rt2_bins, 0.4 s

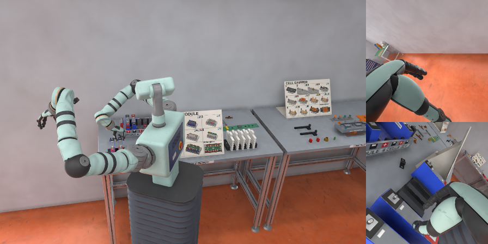R 372 -234 128, 0 0 -100, -87 -49 0, 17, tips 13 19 104, 12 60 105, 6 36 62. L 399 301 527, 1 0 -100, -100 0 -1, 81, tips 13 10 103, 18 -89 104, 3 -90 105. Base. Camera -461 1245 1287, 23 -82 -52, -95 -30 4

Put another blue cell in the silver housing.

0 128 127 128 128 128 128 202 128 128 128 128 128 128 128 128 128 128 128 128 128 128 128 0 128 128 128 128 128 128 128 128 128 128 128 128
